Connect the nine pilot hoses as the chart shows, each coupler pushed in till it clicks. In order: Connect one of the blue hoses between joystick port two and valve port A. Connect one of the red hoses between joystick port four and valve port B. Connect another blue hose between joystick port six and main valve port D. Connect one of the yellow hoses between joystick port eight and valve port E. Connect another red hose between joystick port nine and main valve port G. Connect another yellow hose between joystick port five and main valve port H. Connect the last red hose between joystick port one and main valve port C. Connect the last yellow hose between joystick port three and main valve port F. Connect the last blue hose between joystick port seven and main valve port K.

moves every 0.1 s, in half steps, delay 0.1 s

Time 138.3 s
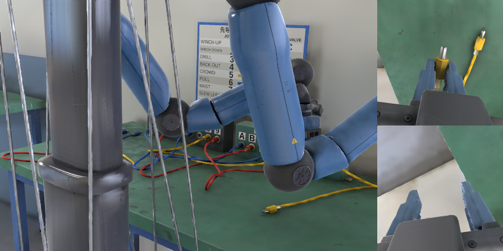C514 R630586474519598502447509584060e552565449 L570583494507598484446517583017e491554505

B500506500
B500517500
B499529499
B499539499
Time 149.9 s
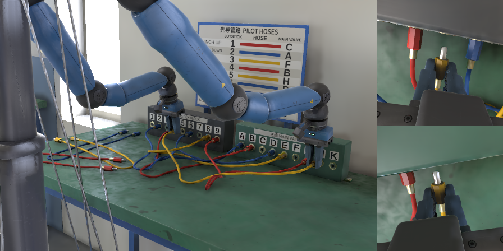C514 R601606565510598514579500439017e527544514 L489605652516597521579500439017e423554583

hold
hold
L500500500
hold
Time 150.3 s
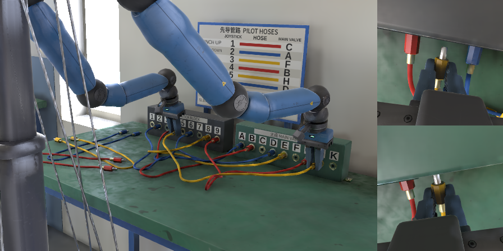C514 R601606565511598514579500439017e527544514 L489606652516597521579500439017e423554583

R500500500
hold
hold
hold
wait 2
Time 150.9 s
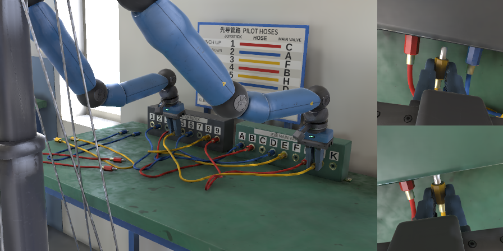C514 R601606565511598514579500439017e527544514 L489606652516597521579500439017e423554583

R500500500 L500500500
R503500500 L501502502
R504500502 L504502505
R505500504 L505502506
R506500508 L506500508
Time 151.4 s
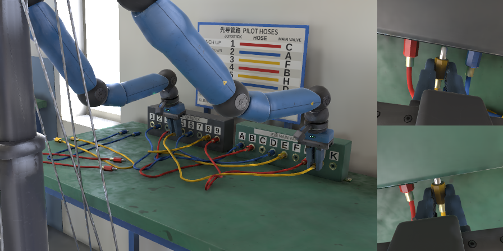C514 R602607565511598514579500439017e528543515 L490607653516597521579500439017e424553584

R507498510 L507500510
R508498511 L508500511
R509500513 L509500513
R512500516 L515498517
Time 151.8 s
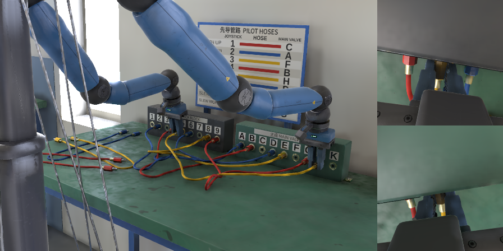C514 R604607568511598514579500439017e530539517 L491607655516597520579500439017e426551586

R517500523502500499500 L518500521
R523502528503500498500 L524502529503502498500
R525502531 L527502533505502496500
R529502536 L530504537
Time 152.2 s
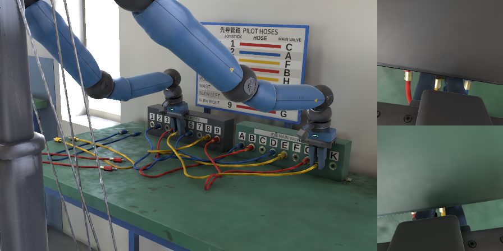C514 R605607569510598514579501439017e535532521 L492607656515597520579500439017e429547589

R529502536 L532504541505500496500
R528502534502500496500 L529502536503500498500
R527502533
R522502526502500496500 L525502527502500496500
